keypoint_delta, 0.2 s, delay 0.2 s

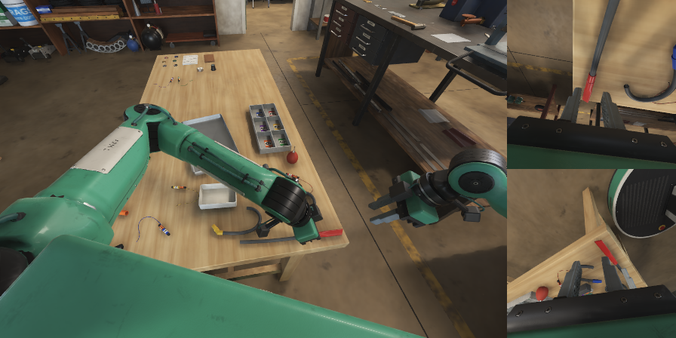R 314 467 240, -38 92 10, -28 -1 -96, 32. L 163 529 224, 49 87 7, -15 0 99, 32. Base. Head 14 50. Camera 1313, 0 77 64, 100 0 0

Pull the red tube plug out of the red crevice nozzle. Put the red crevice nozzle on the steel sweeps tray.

R472539513464490478494492474 L500500500
